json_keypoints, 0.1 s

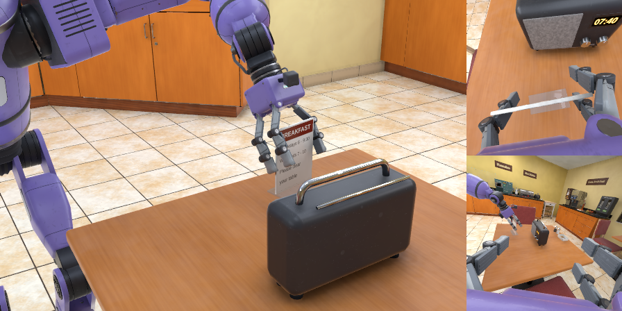R 541 -73 319, 41 90 -15, 91 -42 -2, 128. L 554 513 120, 55 10 -83, 19 -98 1, 104. Camera 1328 -63 553, -80 44 -41, 49 87 -3
{"right": {"points": [491.4, -180.8, 337.1, 473.7, -41.9, 321.0, 608.0, -103.9, 317.9]}, "left": {"points": [488.2, 501.3, 220.0, 565.4, 451.8, 120.7, 542.0, 574.1, 119.6]}}

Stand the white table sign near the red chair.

{"right": {"points": [491.3, -180.8, 337.3, 473.6, -41.8, 321.2, 607.9, -103.9, 318.1]}, "left": {"points": [484.8, 543.5, 220.8, 567.1, 512.5, 121.0, 528.1, 620.4, 121.4]}}
